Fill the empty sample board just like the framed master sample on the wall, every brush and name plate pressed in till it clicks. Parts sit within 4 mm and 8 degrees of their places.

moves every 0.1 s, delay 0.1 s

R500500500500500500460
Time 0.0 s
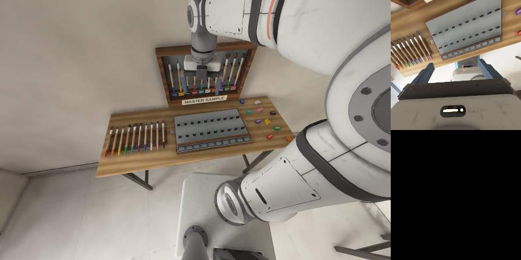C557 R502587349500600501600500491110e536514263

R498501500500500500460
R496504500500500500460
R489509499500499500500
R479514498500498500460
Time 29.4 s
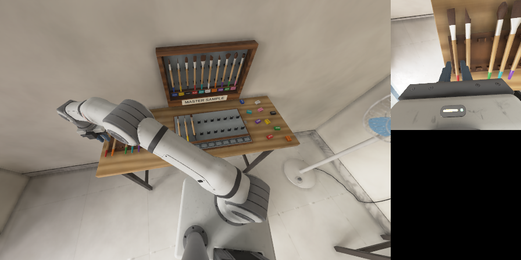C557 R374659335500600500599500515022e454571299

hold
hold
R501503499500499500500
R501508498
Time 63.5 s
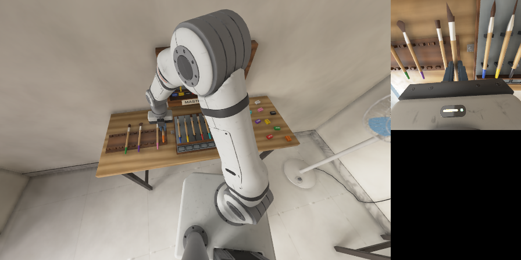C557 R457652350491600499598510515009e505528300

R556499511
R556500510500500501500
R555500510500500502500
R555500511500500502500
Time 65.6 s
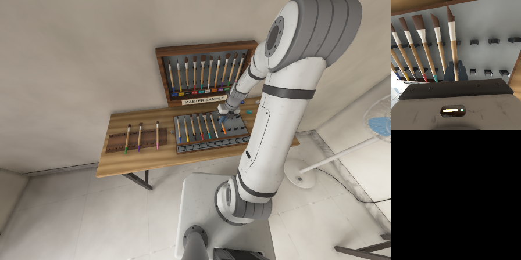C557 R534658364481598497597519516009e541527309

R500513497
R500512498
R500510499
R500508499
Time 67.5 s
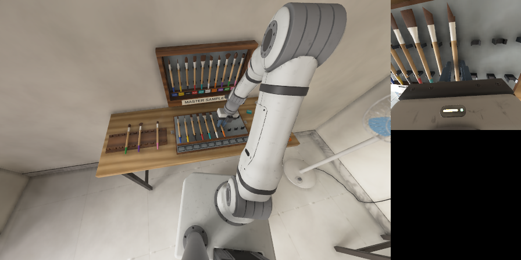C557 R534664364481598497597519516022e541529313

hold
R500496500
R500492500
R499486500
R495482499
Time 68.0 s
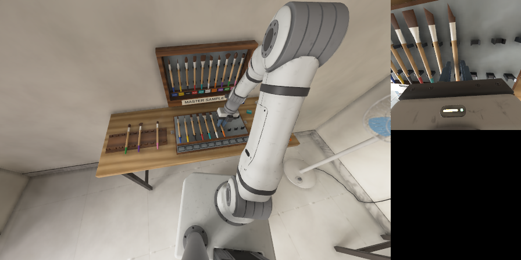C557 R534661364481598497597519516022e541528310

R484480497
R472481494500500499500
R459485492500500498500
R449490490500500497500
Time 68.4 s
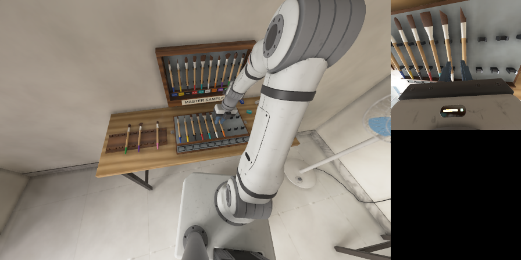C557 R523653362483598498597517515022e535524303

R444495489
R444498489500500498500
R444499489500500498500
R443500490500500498500
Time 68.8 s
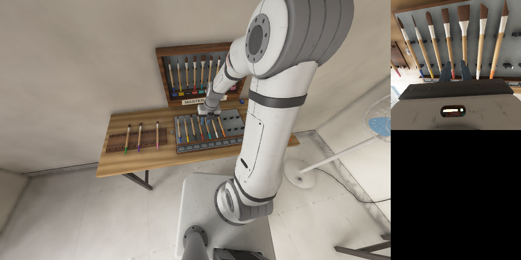C557 R503652358487599498598514516022e525523300

R443500490501500498500
R444500489501500498500
R443500489500500498500
R443500489500500498500
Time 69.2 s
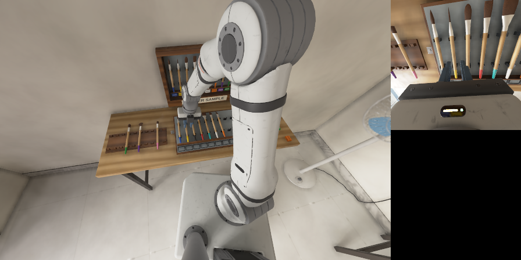C557 R477652352491600499598509516022e514524299

R443501490500500498500
R443500490500500498500
R443500490500500498500
R443501490500500498500
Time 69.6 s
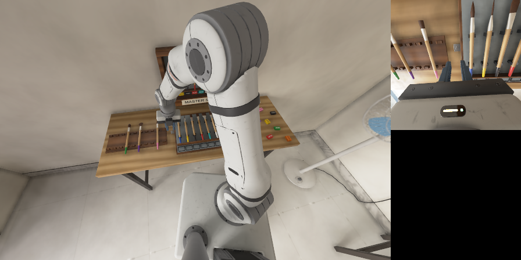C557 R456652349494600499599506516022e502529299

R443503489500500498500
R443505489500500498500
R445507490501500498500
R449510490
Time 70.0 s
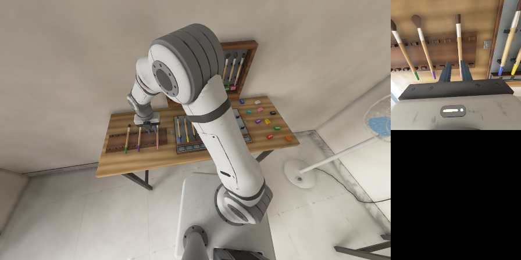C557 R432653344498600500599502515022e487536299

R459511492500500499500
R471511495
R485509498
R495506499500500500500
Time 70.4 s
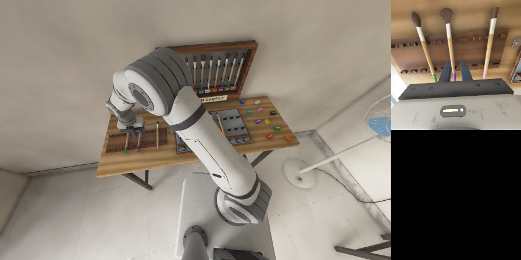C557 R416658341500600500599500515022e478543300

R499503500
hold
hold
hold
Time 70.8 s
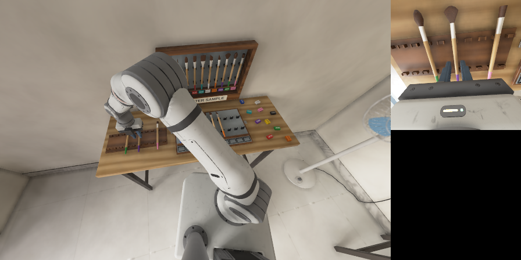C557 R416659341500600500599500515022e478543301

hold
R500504500
R500508500
R500513500
R500515500
